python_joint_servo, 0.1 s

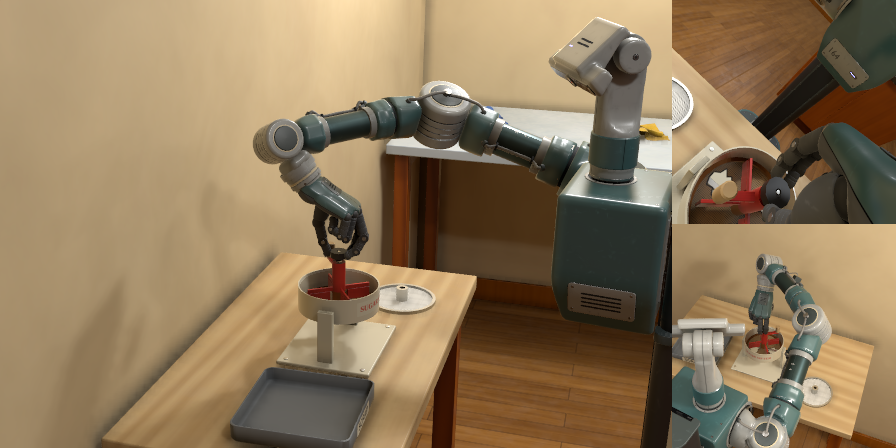R joints 110 -3 -109 55 141 -115 -139, 494 76 191, 0 2 -100, -96 -29 -1, 23, tips 16 28 124, 24 65 125, 7 65 125, -10 43 56, -22 42 51. Torso joints 571. Base. Camera -152 1510 826, 39 -85 -35, -91 -41 0
arm.servo_j([1.918, -0.050, -1.897, 0.961, 2.461, -1.999, -2.425])
arm.gripper.move(0.023)
arm.move_thumb(0.016, 0.028, 0.124)
arm.move_index(0.024, 0.065, 0.125)
arm.move_middle(0.007, 0.065, 0.125)
arm.move_ring(-0.010, 0.043, 0.056)
arm.move_little(-0.022, 0.042, 0.051)
torso.move(0.571)
base.move(0.000, 0.000, 0.000)

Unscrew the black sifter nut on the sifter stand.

arm.servo_j([1.938, -0.069, -1.941, 0.955, 2.474, -2.003, -2.484])
arm.gripper.move(0.022)
arm.move_thumb(0.015, 0.027, 0.124)
arm.move_index(0.025, 0.066, 0.125)
arm.move_middle(0.007, 0.066, 0.125)
arm.move_ring(-0.010, 0.042, 0.056)
arm.move_little(-0.021, 0.041, 0.051)
